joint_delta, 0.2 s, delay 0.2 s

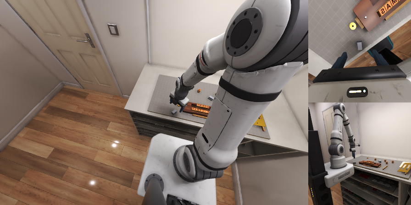R joints -20 15 139 0 26 55, 374 114 965, 0 0 -100, -57 -82 0, 80. Torso joints 557. Base. Camera -10 168 1574, 52 14 -84, 26 -97 0

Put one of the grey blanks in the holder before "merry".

R500544506500450500456
